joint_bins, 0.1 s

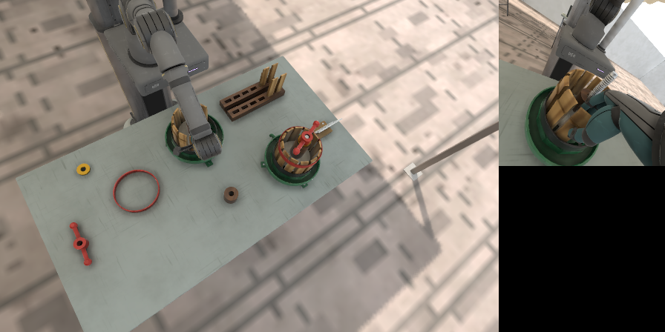R joints 10 53 6 70 4 96 -152, 450 -40 911, -10 -13 -99, -86 51 2, 17, tips 13 24 105, 21 54 106, 5 54 106. Torso joints 579. Base. Camera 856 -231 1775, -25 32 -92, 56 82 13

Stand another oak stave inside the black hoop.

129 122 129 128 131 133 131 70 128 127 128 128 130 128 128 130 128 128 128 128 128
